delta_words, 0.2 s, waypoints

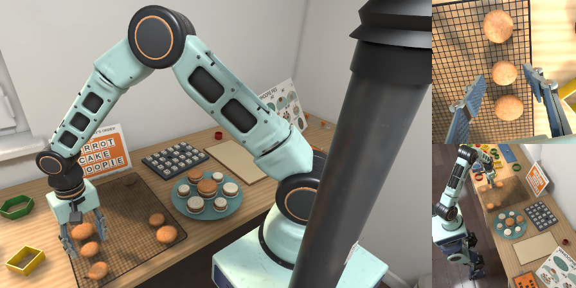R -334 592 465, -1 100 0, -70 0 -72, 67. Base. Camera 647, 2 50 86, 100 -3 0

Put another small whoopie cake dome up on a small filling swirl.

R down 10 tipaway 0 close 1 B500500500
